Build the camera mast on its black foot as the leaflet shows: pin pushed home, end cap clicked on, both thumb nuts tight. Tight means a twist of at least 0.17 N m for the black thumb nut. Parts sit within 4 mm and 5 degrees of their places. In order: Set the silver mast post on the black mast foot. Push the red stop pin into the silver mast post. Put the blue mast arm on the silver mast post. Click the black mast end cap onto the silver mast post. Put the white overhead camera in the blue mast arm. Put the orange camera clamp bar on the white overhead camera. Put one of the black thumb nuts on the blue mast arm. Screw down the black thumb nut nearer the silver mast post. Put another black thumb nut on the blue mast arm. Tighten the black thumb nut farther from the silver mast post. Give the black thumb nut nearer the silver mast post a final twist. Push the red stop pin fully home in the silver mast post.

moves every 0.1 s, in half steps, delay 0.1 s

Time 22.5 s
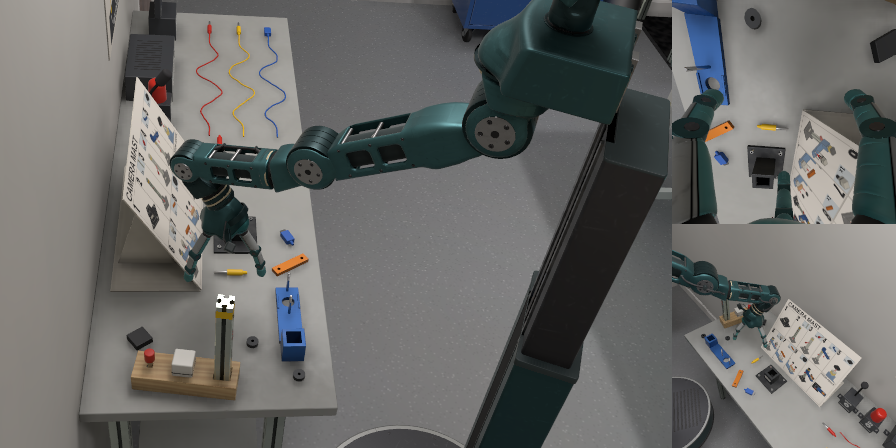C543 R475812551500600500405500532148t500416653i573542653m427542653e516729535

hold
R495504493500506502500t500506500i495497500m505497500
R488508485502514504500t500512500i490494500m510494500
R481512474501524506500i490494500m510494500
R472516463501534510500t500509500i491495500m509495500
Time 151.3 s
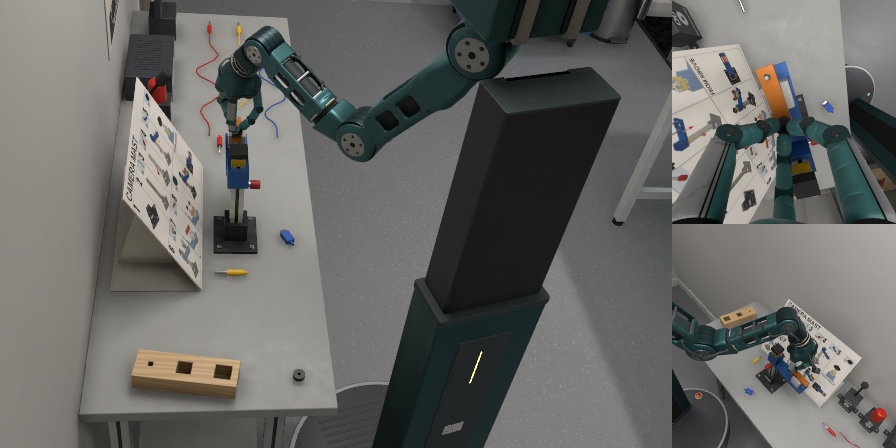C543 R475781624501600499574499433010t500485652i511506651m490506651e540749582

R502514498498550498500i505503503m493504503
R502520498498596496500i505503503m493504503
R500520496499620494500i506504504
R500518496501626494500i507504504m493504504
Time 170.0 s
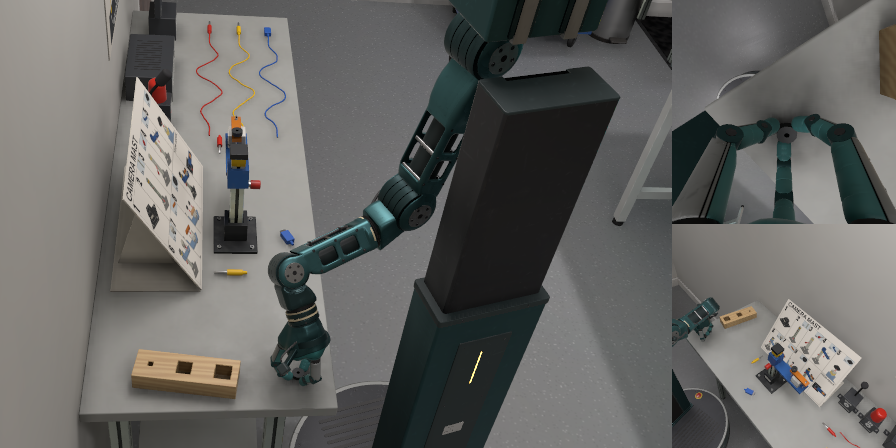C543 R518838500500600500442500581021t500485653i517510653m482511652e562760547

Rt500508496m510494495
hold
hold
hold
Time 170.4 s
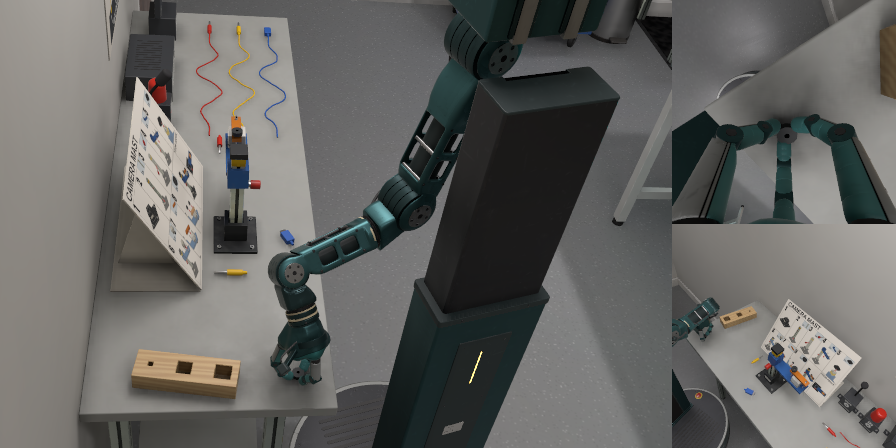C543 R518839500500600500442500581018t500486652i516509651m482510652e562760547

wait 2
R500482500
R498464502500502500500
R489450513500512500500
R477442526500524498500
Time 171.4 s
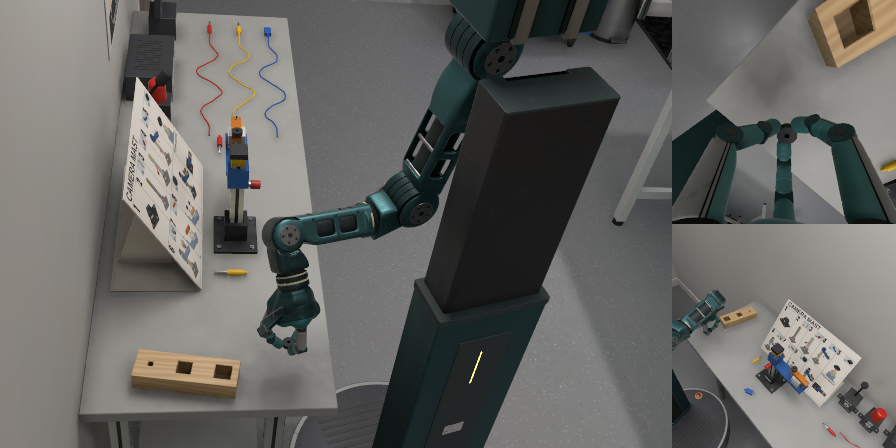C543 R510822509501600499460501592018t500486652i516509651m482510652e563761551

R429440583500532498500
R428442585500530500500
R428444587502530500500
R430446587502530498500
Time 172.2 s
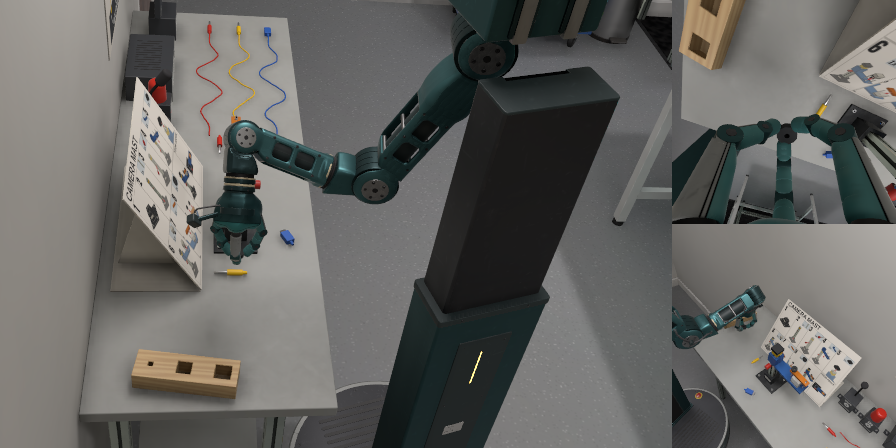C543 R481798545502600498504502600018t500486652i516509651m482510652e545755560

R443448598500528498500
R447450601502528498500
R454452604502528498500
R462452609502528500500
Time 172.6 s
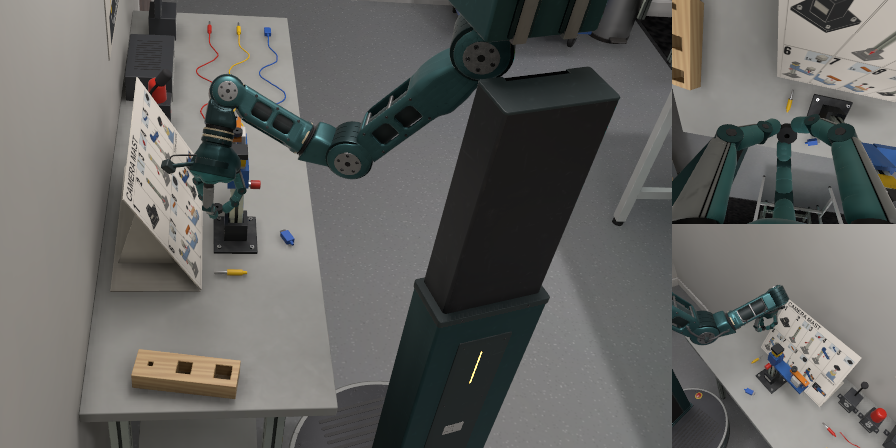C543 R468787565503600498524502597018t500486652i516509651m482510652e533748569

R472454612500528500500
R479460614500528498500
R491468618502528498500
R503474621502528500500
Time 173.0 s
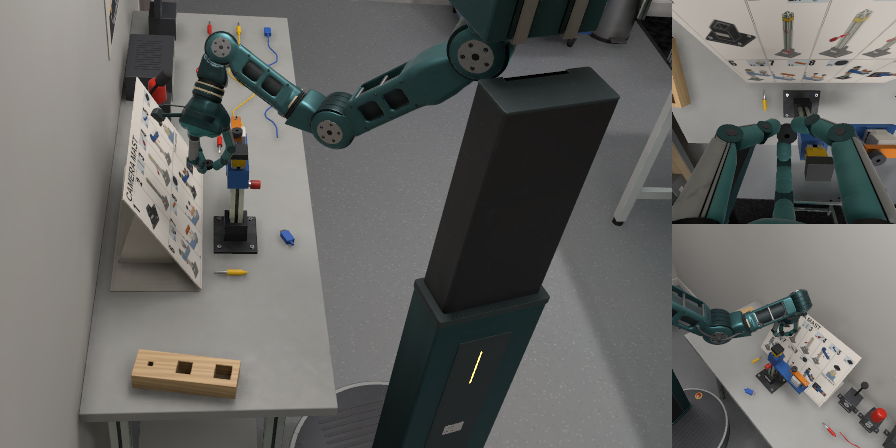C543 R462779585503600497541502591018t500486652i516509651m482510652e526739582

R515482622502526500500
R523490621502526500500
R528500616502528502500
R531508606502528502500
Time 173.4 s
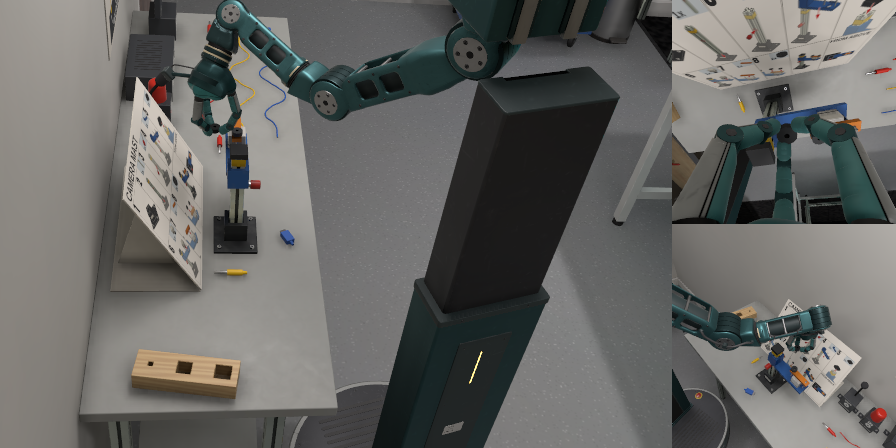C543 R464774614503600497561500580018t500486652i516509651m482510652e526733595

R532514592502526500500
R530516576502524500500
R524520559502522502500
R520524542502520502500
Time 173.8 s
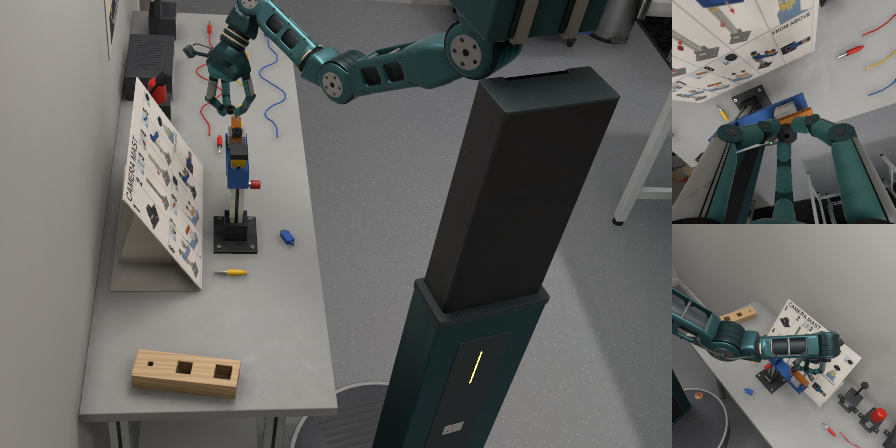C543 R470776634502600497575501566018t500486652i516509651m482510652e531730604

R512524523502514500500
R505520509
R500512500
hold
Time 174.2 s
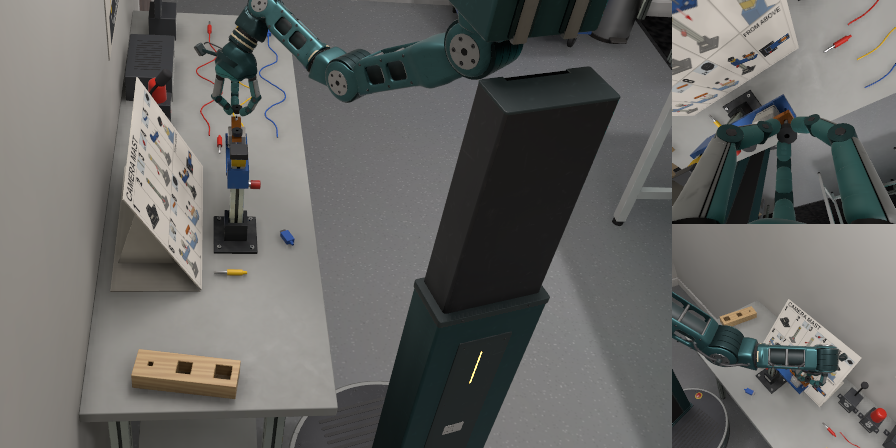C543 R473781640501600497581501558018t500486652i516509651m482510652e533731606

hold
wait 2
R500500500
R498502500
R498504500
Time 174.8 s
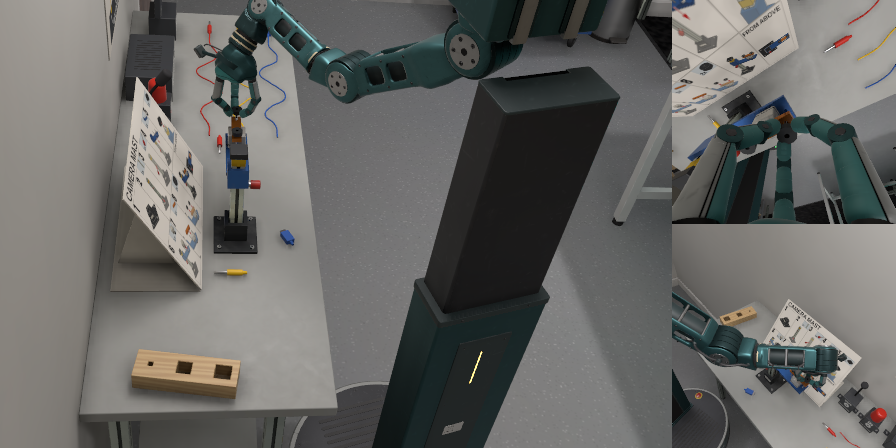C543 R473782640501600497581501559018t500486652i516509651m482510652e533731605

R498506498
R500508498
R500510498
R502512500
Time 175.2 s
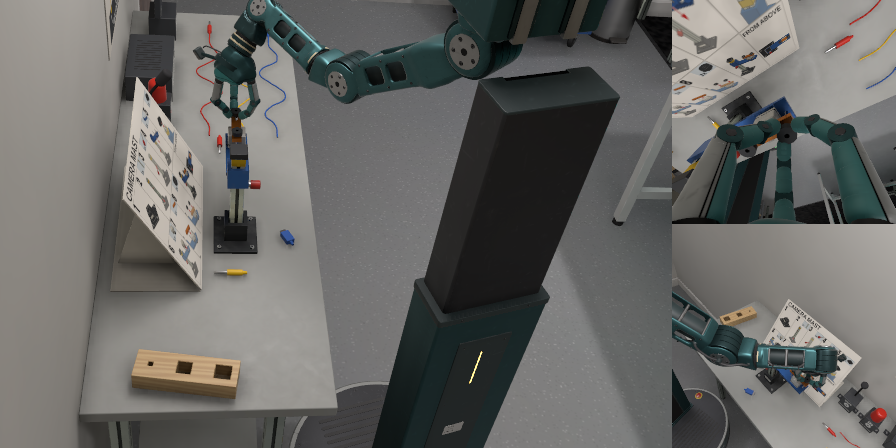C543 R473783640501600498581500559018t500486652i516509651m482510652e533731605

R502512500
R500506500
hold
hold
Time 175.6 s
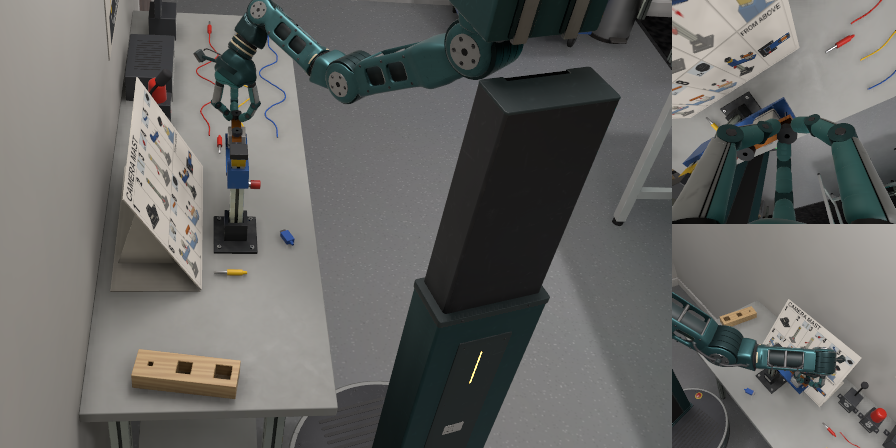C543 R473785640501600498581501559018t500486652i516509651m482510651e533731605

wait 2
R500504500
R500506500500506498500
R500506500500530498500
R500506498500558498500
R500506498500574498500
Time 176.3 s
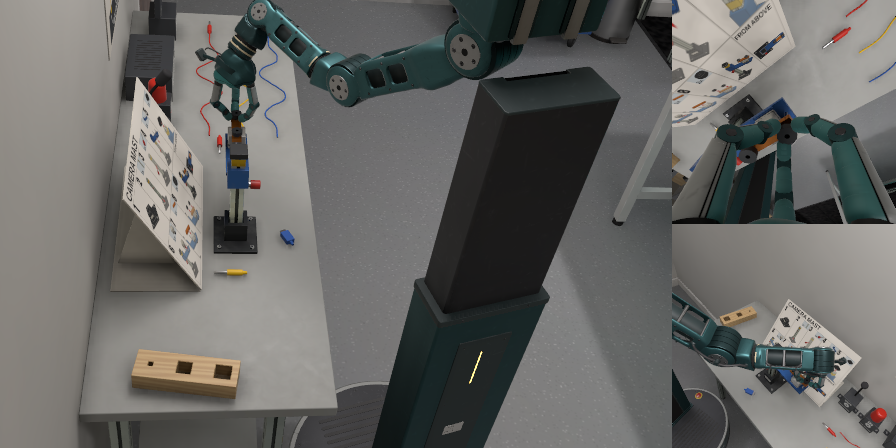C543 R473785640502600498588500547018t500486652i516509651m482510651e534732604

R500506498500576498500
R500506496500576498500
R500506496502578498500
R501506494502578498500
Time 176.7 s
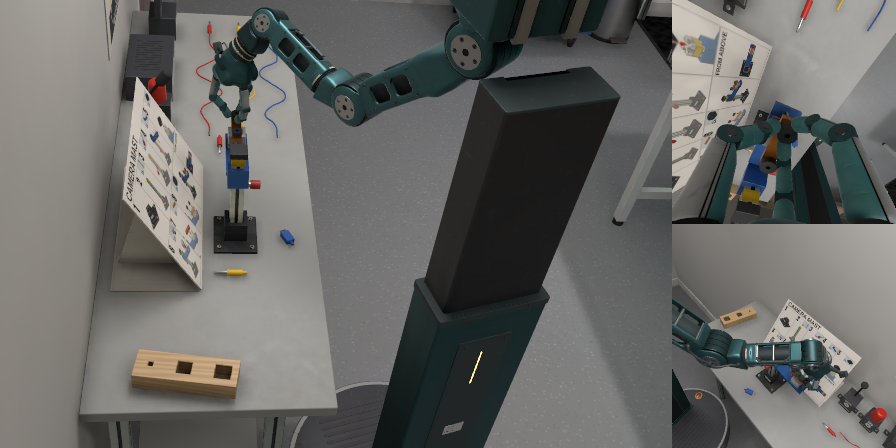C543 R473785640501600497600499494018t500486652i517510651m483510651e537740598

R501504494500572498500
R499506494500546498500
R499506494
hold
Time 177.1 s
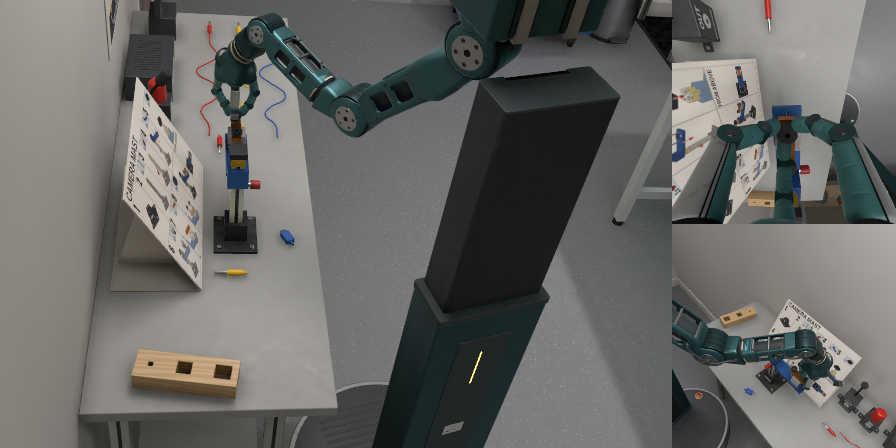C543 R473785641501600498590498456018t500486652i517510651m483510651e538743594

hold
R500502498t500503499i495498498m505498498
R498500502500500500500t500501500i499500500m501500500
R498500502500500502500t500499500i501500500m499500500
Rt500498500i501501500m499501500
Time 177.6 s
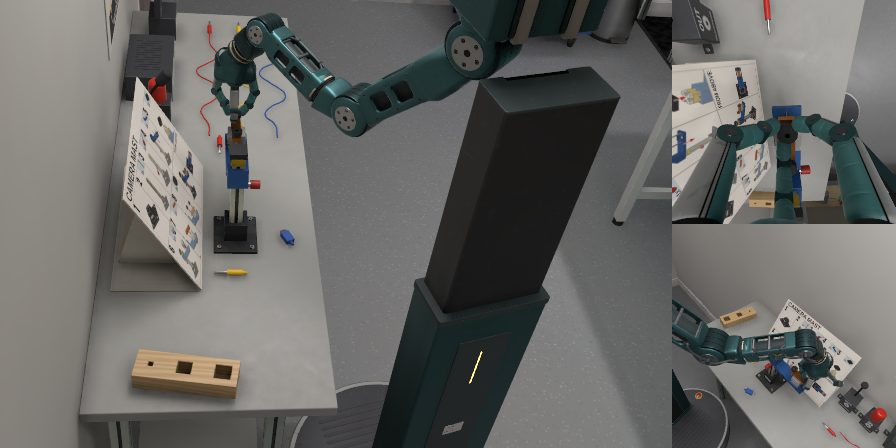C543 R473784641501600498589498455020t500486652i518510652m482510652e537742594

R500500500t500497500i502501500m498501500
Rt500497500i502501500m498501500
Rt500492500i505503500m495503500
Rt500492500m496502500
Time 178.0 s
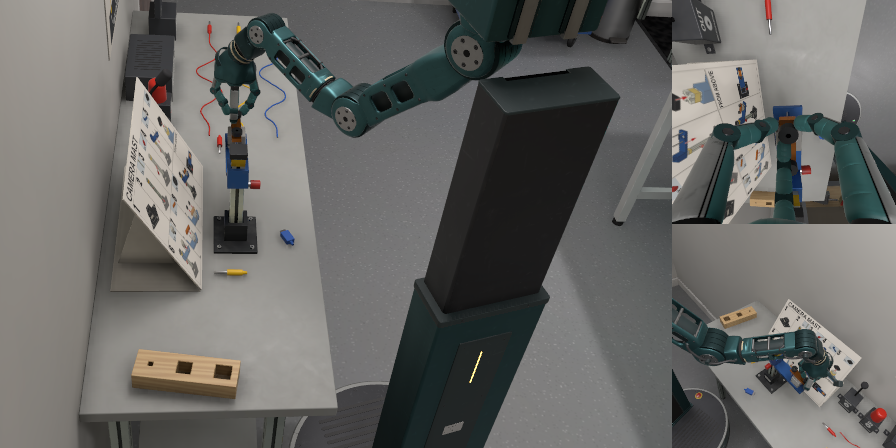C543 R472784641500600498589499455025t500483652i520511652m480511652e538743594

Ri502501500m498501500
Ri499500501m500500501
hold
hold
R500480500498500498500t500502500i498499500m502499500
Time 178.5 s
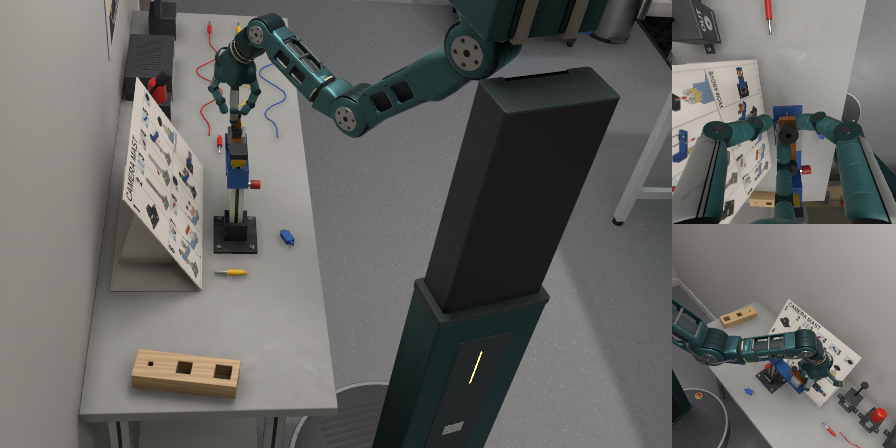C543 R472784641500600498589499455034t500475652i522513653m478513653e538743594

R498466500498496496500t500508501i495497500m507496500
R500470502498470498500t500509501m505497500
R504490498498442500500t500505500i495497500m505497500
R506498501498428502500t500503500i495497500m505497500
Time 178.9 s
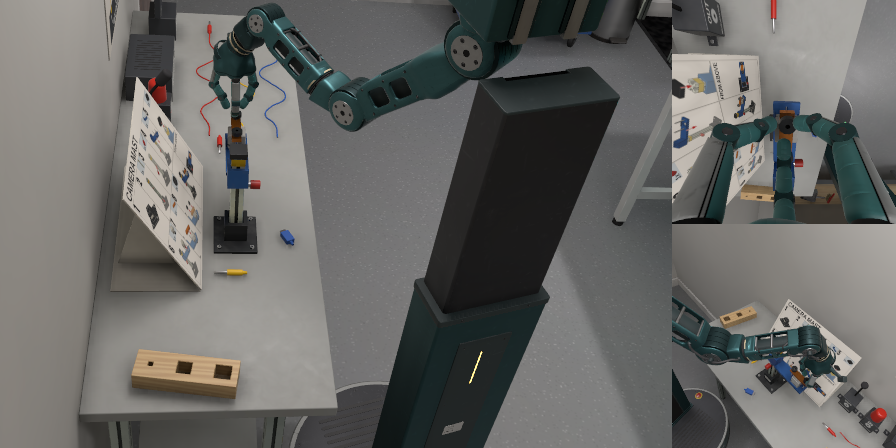C543 R473780641503600497595497468022t500483653i518510653m483510653e536741595

R504500500498426504500t500504498i496498498m504498498
R502498500498424504500t500509496i491495495m509495495
R502498500498424502500t500501500i498499500m501499500
R502500500498426502500t500498501
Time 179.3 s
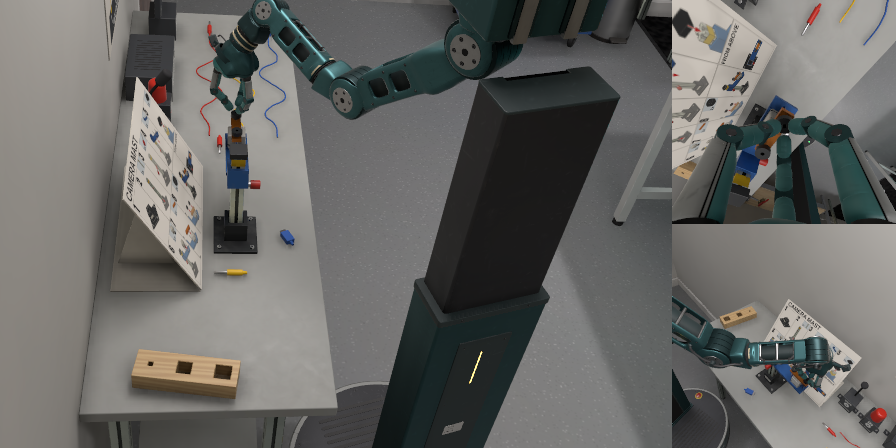C543 R473779641502600497598498522008t500489650i511507650m489506650e536737601

R502502500498426502500
R502512500498426504500
R502518500498438502500
R500520500500504500500
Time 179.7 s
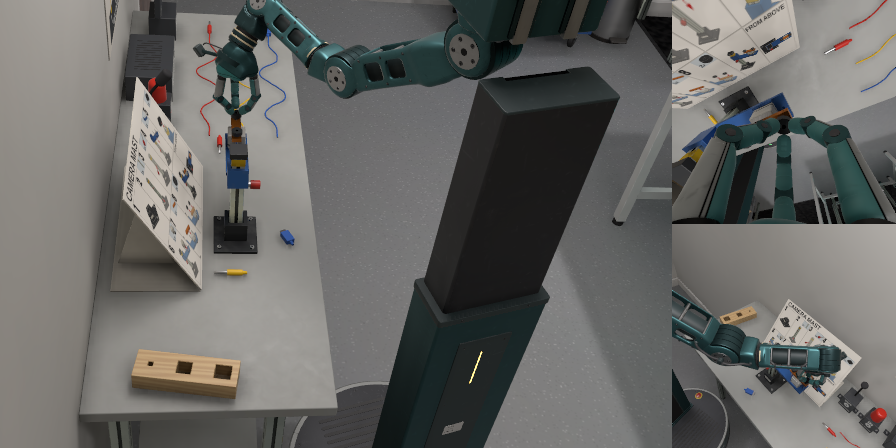C543 R474781640502600497573500568013t500485652i513507653m487507652e532729607

R500516500502576496500
R502514496502616496500
R500512496502624496500i501501501
R498508496502626496500t500499501
